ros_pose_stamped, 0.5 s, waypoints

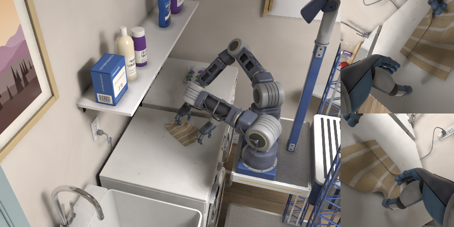R 640 -273 35, -1 0 -100, 58 81 -1, 53, tips 13 7 105, 18 72 105, 3 72 105, -11 73 102. L 495 -159 37, 0 0 -100, -69 -73 0, 53, tips 12 -7 105, 18 -72 105, 3 -72 105, -11 -73 102. Camera 259 1223 1377, 23 -73 -64, -96 -29 -1
right_pose: {position: {x: 0.6403, y: -0.2731, z: 0.0345}, orientation: {x: -0.306, y: -0.952, z: 0.003, w: 0.002}}
right_gripper: {position: 0.0527}
right_thumb: {thumb_x: 0.0130, thumb_y: 0.0068, thumb_z: 0.1046}
right_index: {index_x: 0.0176, index_y: 0.0725, index_z: 0.1050}
right_middle: {middle_x: 0.0032, middle_y: 0.0719, middle_z: 0.1053}
right_ring: {ring_x: -0.0107, ring_y: 0.0727, ring_z: 0.1023}
left_pose: {position: {x: 0.4945, y: -0.1591, z: 0.0367}, orientation: {x: 0.929, y: -0.370, z: 0.002, w: 0.002}}
left_gripper: {position: 0.0525}
left_thumb: {thumb_x: 0.0125, thumb_y: -0.0065, thumb_z: 0.1045}
left_index: {index_x: 0.0180, index_y: -0.0716, index_z: 0.1053}
left_middle: {middle_x: 0.0032, middle_y: -0.0718, middle_z: 0.1048}
left_ring: {ring_x: -0.0109, ring_y: -0.0725, ring_z: 0.1024}

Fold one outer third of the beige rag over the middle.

right_pose: {position: {x: 0.6406, y: -0.2751, z: 0.0373}, orientation: {x: -0.306, y: -0.952, z: -0.010, w: 0.029}}
right_thumb: {thumb_x: 0.0128, thumb_y: 0.0067, thumb_z: 0.1046}
right_index: {index_x: 0.0176, index_y: 0.0724, index_z: 0.1050}
right_middle: {middle_x: 0.0032, middle_y: 0.0721, middle_z: 0.1053}
right_ring: {ring_x: -0.0108, ring_y: 0.0728, ring_z: 0.1023}
left_pose: {position: {x: 0.5035, y: -0.1657, z: 0.0358}, orientation: {x: 0.929, y: -0.370, z: 0.002, w: 0.002}}
left_gripper: {position: 0.0529}
left_thumb: {thumb_x: 0.0126, thumb_y: -0.0062, thumb_z: 0.1045}
left_index: {index_x: 0.0180, index_y: -0.0718, index_z: 0.1053}
left_middle: {middle_x: 0.0033, middle_y: -0.0720, middle_z: 0.1049}
left_ring: {ring_x: -0.0109, ring_y: -0.0727, ring_z: 0.1024}
